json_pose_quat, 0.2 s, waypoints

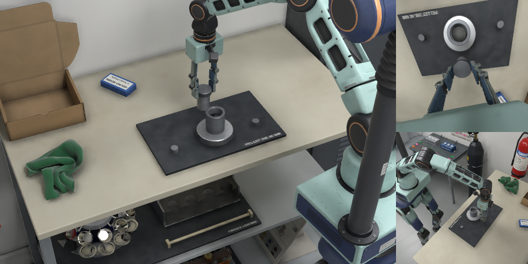R 631 73 127, 1 1 -100, 1 100 1, 48. Base. Camera -678 949 1353, 62 -41 -67, -55 -84 0
{"arm": {"position": [0.631, 0.073, 0.127], "rotation": [0.003, 0.004, 1.000, 0.004], "gripper": 0.048}, "base": [0.000, 0.000, 0.000]}

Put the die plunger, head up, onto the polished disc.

{"arm": {"position": [0.615, 0.076, 0.176], "rotation": [0.004, 0.004, 1.000, 0.004], "gripper": 0.038}}
